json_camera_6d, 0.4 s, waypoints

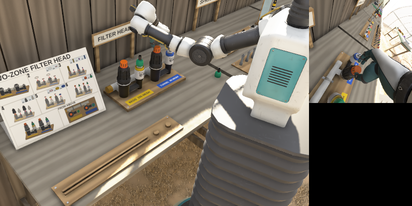R 12 -289 1513, -7 76 65, 73 -40 55, 37, tips 15 23 124, 24 74 125, 6 75 125, -10 40 66, -21 39 59. Base. Camera 987, 6 -76 -65
{"arm": {"position": [0.012, -0.289, 1.513], "rotation": [-0.683, -0.512, 0.522, 0.727, -0.404, 0.555], "gripper": 0.037, "thumb": [0.015, 0.023, 0.124], "index": [0.024, 0.074, 0.125], "middle": [0.006, 0.075, 0.125], "ring": [-0.010, 0.040, 0.066], "little": [-0.021, 0.039, 0.059]}, "base": [0.000, 0.000, 0.000]}

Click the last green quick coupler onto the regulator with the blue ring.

{"arm": {"position": [0.046, -0.307, 1.508], "rotation": [-0.938, -0.269, 0.216, 0.339, -0.596, 0.728], "gripper": 0.040, "thumb": [0.015, 0.019, 0.124], "index": [0.023, 0.074, 0.125], "middle": [0.006, 0.075, 0.126], "ring": [-0.010, 0.040, 0.066], "little": [-0.021, 0.039, 0.060]}, "base": [0.000, 0.000, 0.000]}
